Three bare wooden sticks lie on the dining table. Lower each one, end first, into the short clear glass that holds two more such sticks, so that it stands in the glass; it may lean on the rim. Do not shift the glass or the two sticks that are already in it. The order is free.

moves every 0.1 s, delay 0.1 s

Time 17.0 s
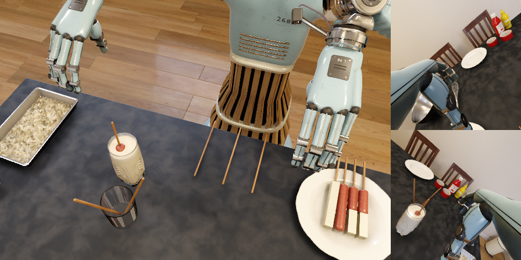C554 R445627390500600500468500405108t516523626i525655627m507655627r489656622l472656603e437610493 L555625342500600500532500595108t516477626i525345627m506345627r489344622l472344603e638608374

hold
R500496501 L500496501
R501489501e500492500 L501489501e497498500
R501480501e501482502 L501480501499500500500e495493501
R501474501499500500500e502475502 L501474501e494489501
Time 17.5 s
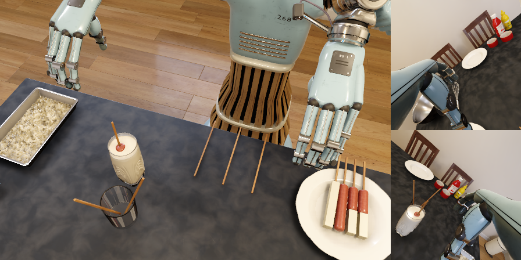C554 R445622390500600500468500405108t516523626i525655627m507655627r489656622l472656603e437606493 L556620342500600500532500595108t516477626i525345627m506345627r489344622l472344603e637606374

R500476501e502475503 L501477501e494488501
R500481500e502477503 L499481500e496488502
R500483500e502476503 L500483500e497488503
R500481500e502472504 L500481500e497488503
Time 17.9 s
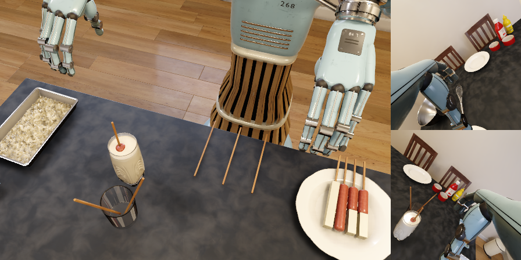C554 R445613390500600499468500405108t516523626i525655627m507655627r489656622l472656603e438595494 L556611342500600500532500595108t516477626i525345627m506345627r489344622l472344603e635601375

R500483500e503472504 L500483500e497489503
R500490499500500500500e502479503 L500491499501500500500e497494503
R500498499e500491501 L500499499e498503500
Re500499500 Le498504499
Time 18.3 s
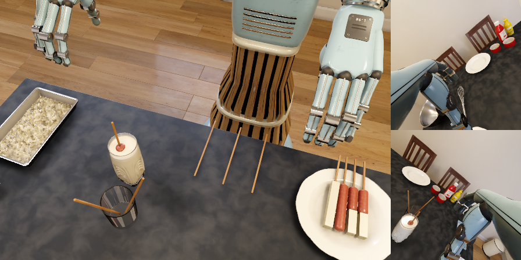C554 R445608390500600500468500405108t516523626i525655627m507655627r489656622l472656603e438585496 L556606342500600501532499595108t516477626i525345627m506345627r489344622l472344603e634598376

L500500500
hold
hold
Lm500501500
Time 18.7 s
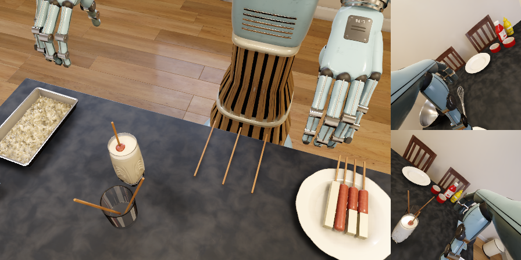C554 R445608390500600500468500405108t516523626i525655627m507655627r489656622l472656603e438586496 L556606342500600500532499595108t516477626i525345627m506345627r489344622l472344603e633599376

Li498500500m499517502r500508502l500501501
Li495500500m498547495r499536503l502522513
Li493500500m500574471r500573484l506564512
Li494500500m502564455r501577459l508587481
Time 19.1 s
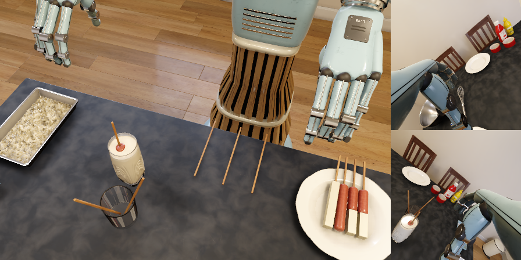C554 R445608390500600500468500405108t516523626i525655627m507655627r489656622l472656603e438586496 L556606342500600500532499595090t516477626i520345627m505396620r489386623l475373618e633599376

Li496500500r501550450l505565450
Ll502528451
Lm500503494r501503491l501505477
Lt500501499r500501497l501501496
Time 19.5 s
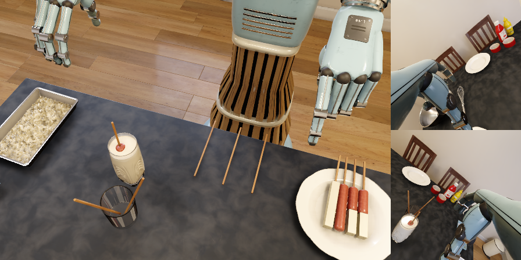C554 R445608390500600500468500405108t516523626i525655627m507655627r489656622l472656603e438586496 L556606342500600500532500595073t516477627i516345627m507431583r490436575l479439567e633599376

Lt500500499r500501497l501500497
L499504501499502500500t500492501i500511500l501500496
L498514504498505499500t500492502i500512500
L496524506497508499500t500489500i500512500
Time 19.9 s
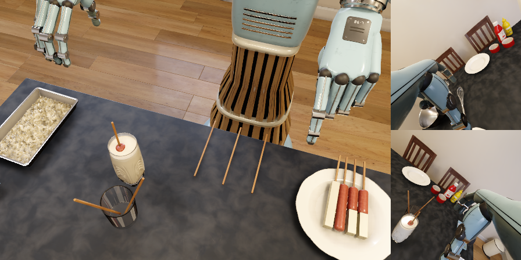C554 R445608390500600500468500405108t516523626i525655627m507655627r489656622l472656603e438586496 L555609343501600499535501594061t516471627i516354627m507432581r490437572l479440564e635600376

L495531507496512498500t500487500i500512500l501500499
L495535508495515498500t500489499i500512500
L495538510494517498500t500494500i500512500
L495539512494517497500i500512500
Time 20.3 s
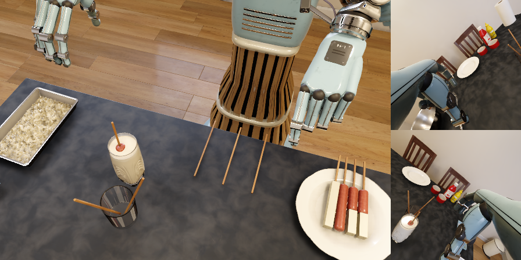C554 R445608390500600500468500405108t516523626i525655627m507655627r489656622l472656603e438586496 L553624346503600491554506584042t516459629i516369627m507432581r490437572l479440563e642610381

L495540513494517497500i500512500
L495540514494518498500t500497498i500512500
L496539515494518498500t500491500i500512500
L498539515494517498500t500488500i500511500
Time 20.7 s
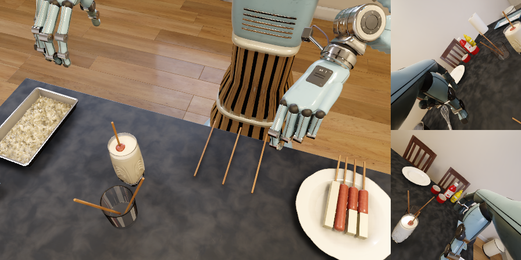C554 R445608390500600500468500405108t516523626i525655627m507655627r489656622l472656603e438586496 L550641351504598481575510566030t517455628i516384627m507431581r490437572l479440563e650619389

L498539516494517498500t499488500i500505500
L498538518494518497500t499488499i500503500
L499537520494518497500t499488499
L500537521495517497500t500488499e513503514
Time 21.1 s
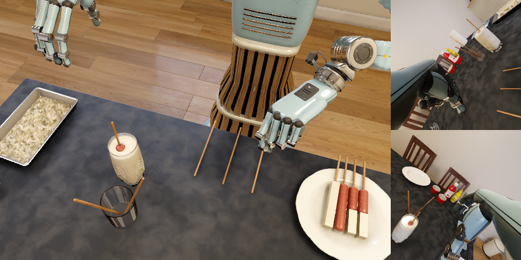C554 R445608390500600500468500405108t516523626i525655627m507655627r489656622l472656603e438586496 L549658358502596470590511542014t517441627i516390627m507431581r490437572l479440563e657625397

L502536522495517497500t499500500i500502500
L503535524494517498500t499500500i500504500m500501497r500500498l501500498
L504534526494517498500t499496499i500501500m500501500r500500501l501500500
L505531527494518497500t499496499r500500501
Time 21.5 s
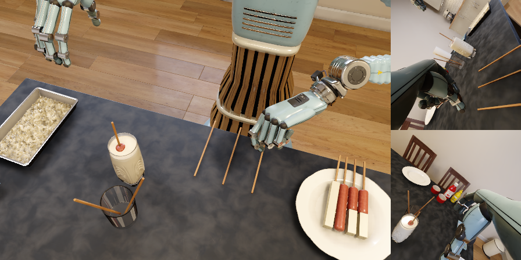C554 R445608390500600500468500405108t516523626i525655627m507655627r489656622l472656603e438586496 L549674368497592462598509517009t517437627i516392627m507431581r491437571l479440562e661626403

L506529529495518497500t499496499i500499500m500500501r500500501
L507528531495517497500t499498501
L509525532495517497500t499498500i500503500m501501498r500500498l501500498
L510521532495516497500t499497500i500501500m501500500r499500500l501500500
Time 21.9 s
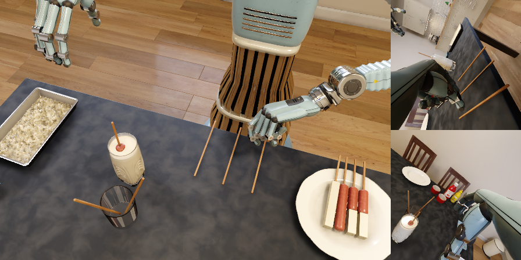C554 R445608390500600500468500405108t516523626i525655627m507655627r489656622l472656603e438586496 L552686382491589455599505489005t517433627i516391627m507431581r491437571l479440563e664624405

L509516529495515498500t499497500i500499500
L509512526496512498500i500499500r500500501
L508509522498509498500t499499501m499500500
L506506516499506499500
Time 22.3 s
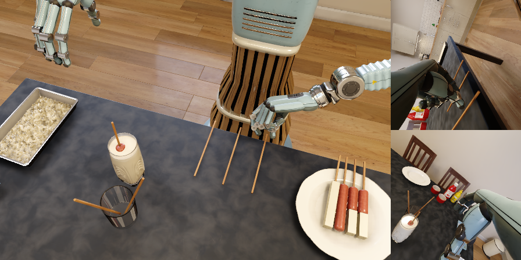C554 R445608390500600500468500405108t516523626i525655627m507655627r489656622l472656603e438586496 L555691393485586452596501471002t518430627i516391627m507431582r491437572l479440563e666621406

L503503507t499501500
hold
hold
hold
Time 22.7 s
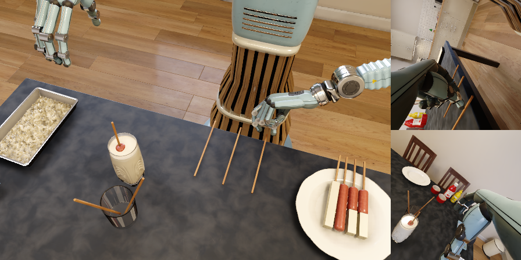C554 R445608390500600500468500405108t516523626i525655627m507655627r489656622l472656603e438586496 L556692395484586452595501469003t517431628i516391627m506431582r491437572l480440563e666621406

L500505500t499496499i500505500
L500511501500500499500t499495499
L500513501i500505500m501500500
L500512500i500505500
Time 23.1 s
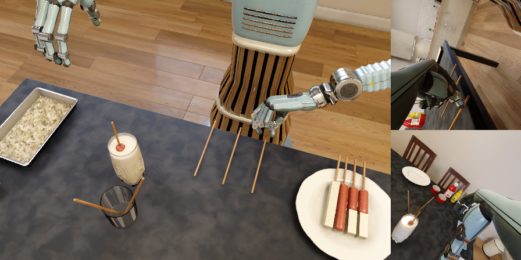C554 R445608390500600500468500405108t516523626i525655627m507655627r489656622l472656603e438586496 L556696395484586452595500469000t517428627i517393628m506431581r491437572l480440563e665623406

L500510500
L500507501i500505500m500499500
Lt499493499i501505500
Lt499495500i501505500
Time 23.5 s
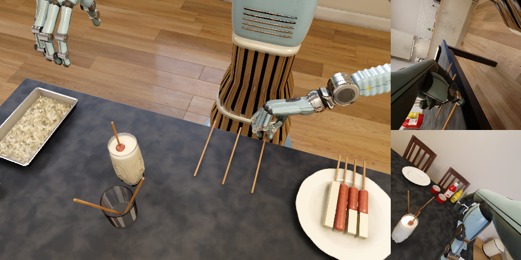C554 R445608390500600500468500405108t516523626i525655627m507655627r489656622l472656603e438586496 L556699395485586452595500469000t518423626i517397628m506432582r491437572l480440563e664626407

L500500500i500505500
Lt498501500i500505500
Lt498495498i500506500
Li501506500
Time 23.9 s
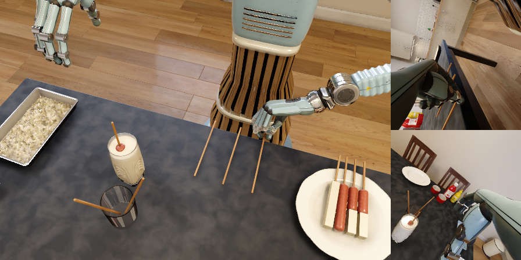C554 R445608390500600500468500405108t516523626i525655627m507655627r489656622l472656603e438586496 L556699395485586452595500469000t518421626i517401628m506431582r491437572l480440563e664626407

Li501506499m499500500
Lt499500500i501503499m500500499r500500499l501500499
Lt499498499i500504498m500501496r500500496l501500497
Ll501500496
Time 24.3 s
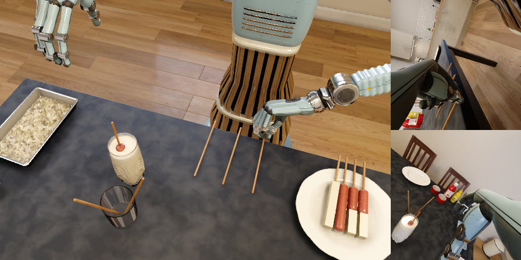C554 R445608390500600500468500405108t516523626i525655627m507655627r489656622l472656603e438586496 L556699395485586452595500469000t518421626i518403628m506431581r491437570l480440562e664626407

Lt499496499m501501496r500500496l501500496
Lm501501496r499500496l501500496
Lr499500496
Lm501501496r499500496l501500497
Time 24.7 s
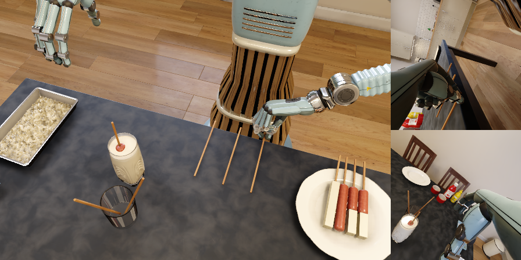C554 R445608390500600500468500405108t516523626i525655627m507655627r489656622l472656603e438586496 L556699395485586452595500469000t518420626i518403627m507430580r491438565l479439557e664626407

Li500504499l500499497
hold
L499498499r500499498l500499498
L496491496501499501500
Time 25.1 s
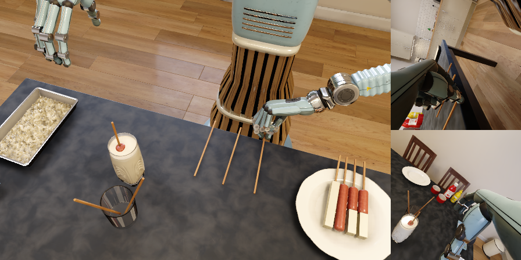C554 R445608390500600500468500405108t516523626i525655627m507655627r489656622l472656603e438586496 L555699395485586452595500469000t519420626i517403627m507430580r490438562l478438554e664626407

L492484491503498501500
L487476486506496502500r499499499
L483470483509494503500
L480464481512492504500
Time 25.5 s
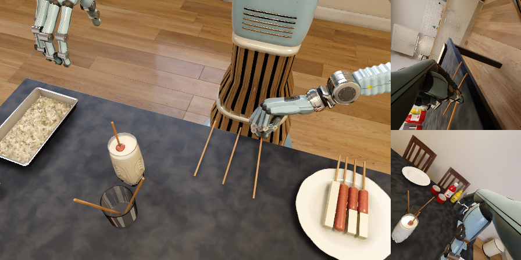C554 R445608390500600500468500405108t516523626i525655627m507655627r489656622l472656603e438586496 L550689390484590459597505475000t519420626i517403627m507430580r490437561l478438553e662621401

L477461480514491505500
L474460481515491505500
L472461482515491505500
L470461482515490505500
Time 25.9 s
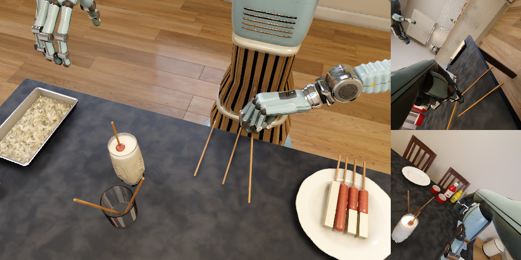C554 R445608390500600500468500405108t516523626i525655627m507655627r489656622l472656603e438586496 L539673382482596477598517491000t519420626i517403627m507430580r490437561l478438553e656614392

L469462483516490505500
L468463485516490505500
L467463485515490505500
L465464486515491505500
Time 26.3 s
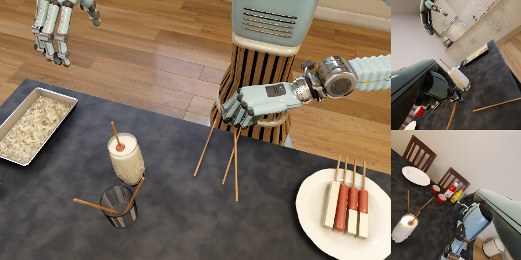C554 R445608390500600500468500405108t516523626i525655627m507655627r489656622l472656603e438586496 L525656375476597498597524511000t519420626i517403627m507430580r490437561l478438553e646614385

L464465487515491505500
L463466487516490504500
L462467488516490504500
L460468488515491504500
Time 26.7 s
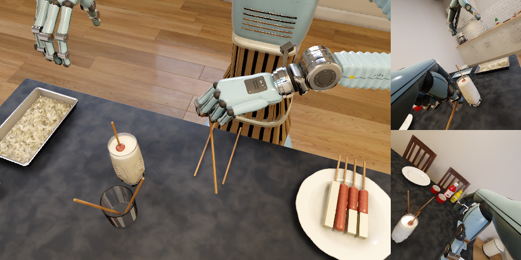C554 R445608390500600500468500405108t516523626i525655627m507655627r489656622l472656603e438586496 L508641370469594518592525530000t519420626i517403627m507430580r490437561l478438553e632615378

L459469487515491503500
L459470485516490503500
L459471484516490503500e458492491
L459473482515490503500
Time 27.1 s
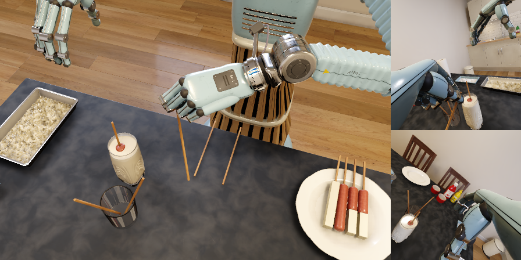C554 R445608390500600500468500405108t516523626i525655627m507655627r489656622l472656603e438586496 L490628364462585535586519548000t519420626i517403627m507430580r490437561l478438553e614613372

L458475479515490502500
L457478476515489502500
L457482473515489502500
L458490469514490502500
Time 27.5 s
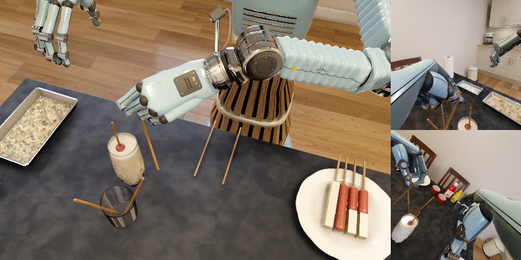C554 R445608390500600500468500405108t516523626i525655627m507655627r489656622l472656603e438586496 L471617355453574549577508563000t519420626i517403627m507430580r490437561l478438553e593609371

L459499468512491502500
R500500500 L463509473508493501500
L468516480504495500500t497496499r500499500
L476518487
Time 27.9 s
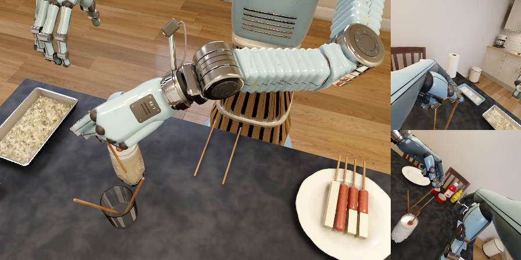C554 R445608390500600500468500405108t516523626i525655627m507655627r489656622l472656603e438586496 L455619344448565555572499570000t519420626i517403627m507430580r490437561l478438553e573606376

L483516491
L491510495
hold
hold
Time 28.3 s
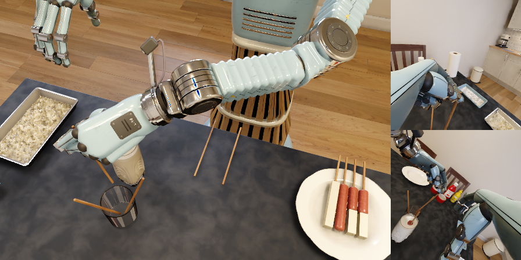C554 R445608390500600500468500405108t516523626i525655627m507655627r489656622l472656603e438586496 L450623341447565554571499571000t519420626i517403627m507430580r490436561l478438553e566607380

hold
hold
L501509500498502501500
L502518500496504503500
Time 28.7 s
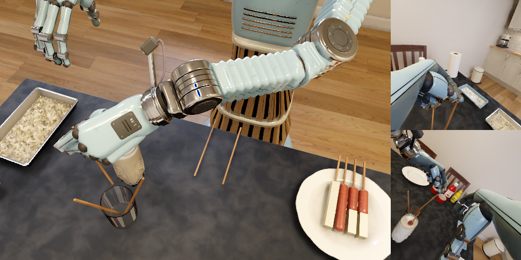C554 R445608390500600500468500405108t516523626i525655627m507655627r489656622l472656603e438586496 L450625341447566553571501570000t519420626i517403627m507430580r490436561l478438553e566608380

L503525501496504503500
L502527501496504503500
L501527501497503502500
L501526501498501501500
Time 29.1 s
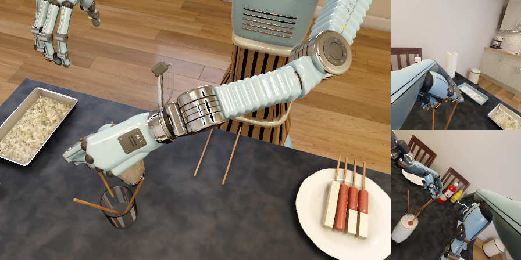C554 R445608390500600500468500405108t516523626i525655627m507655627r489656622l472656603e438586496 L451636341448567552575508566000t519420626i517403627m507430580r490436561l478438553e567616382

L501523500
L501521500
L500518500
L500516500
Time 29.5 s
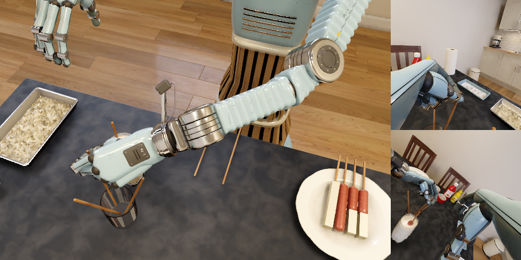C554 R445608390500600500468500405108t516523626i525655627m507655627r489656622l472656603e438586496 L451646342447567552575508565000t519420626i517403627m507430580r490436561l478438553e565621384

L501513500
L501510501
L500507500
L500505500
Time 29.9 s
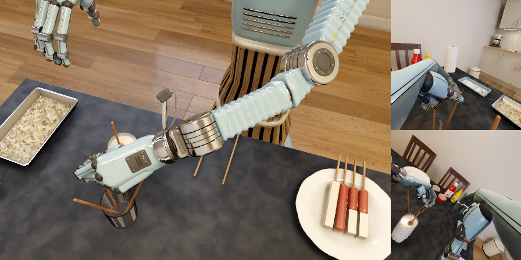C554 R445608390500600500468500405108t516523626i525655627m507655627r489656622l472656603e438586496 L451651342447567552575508566000t519420626i517403627m507430580r490436561l478438553e564623385

hold
hold
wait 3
L501500499
hold
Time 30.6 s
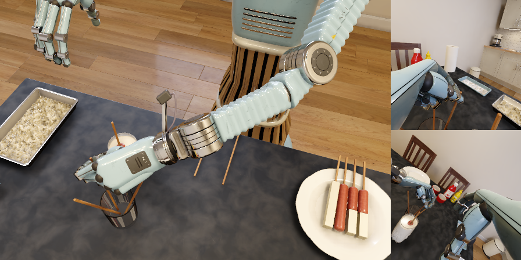C554 R445608390500600500468500405108t516523626i525655627m507655627r489656622l472656603e438586496 L451651341447567552575508566000t519419626i517403627m507430580r490436561l478438553e564623386

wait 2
Lt498498500i500502500m500501498
Lt500501500i500501500m500501500
Lt500503500i500498500m500501500
Lt500501500i499496500
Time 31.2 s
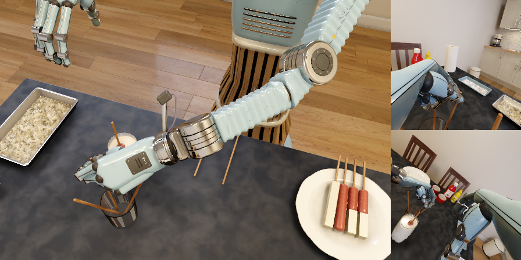C554 R445608390500600500468500405108t516523626i525655627m507655627r489656622l472656603e438586496 L451651341447567552575508566000t519422627i518402628m507430580r490436561l478438553e564623386

L501500501t499506501i498489500r500500502l500500502
Lt498507501i499491500m500501500r500502505l500499503
Lt497506501m500500501r500503506l501501506
Lt498504501r500502505
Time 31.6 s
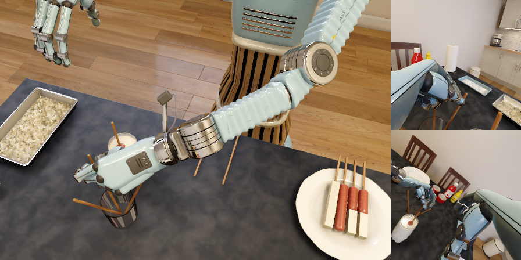C554 R445608390500600500468500405108t516523626i525655627m507655627r489656622l472656603e438586496 L451652342447567552575508566000t519427627i516392628m507432581r490438564l478438556e565623386

L500499500t498503500r500500503l501500503
Lr500499502l501500502
Lt498501500r500499502l501500502
Lt499500500r500499502
